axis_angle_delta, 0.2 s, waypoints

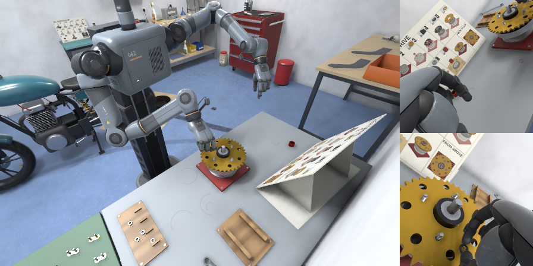R 506 -75 113, 0 0 -100, 93 -36 1, 2, tips 17 32 108, 25 57 109, 6 44 67, -13 41 59. L 517 347 184, 0 0 -100, -76 65 0, 36, tips 17 -10 124, 27 -82 125, 6 -44 75, -13 -40 67. Base. Camera 851 -485 668, -51 56 -66, 77 63 -6

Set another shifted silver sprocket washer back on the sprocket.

right position: 0.2 0.2 1.8; rotation: 0.00 0.00 1.00 5.5; gripper: 0.0; thumb: 0.1 0.3 -0.2; index: 0.0 -0.3 -0.1; middle: 0.0 0.0 -0.1; ring: 0.0 0.0 0.0
left position: 0.0 0.0 0.0; gripper: 3.6; thumb: 0.0 0.0 0.0; index: 0.0 0.0 0.0; middle: 0.0 0.0 0.0; ring: 0.0 0.0 0.0
base: 0.0 0.0 0.0
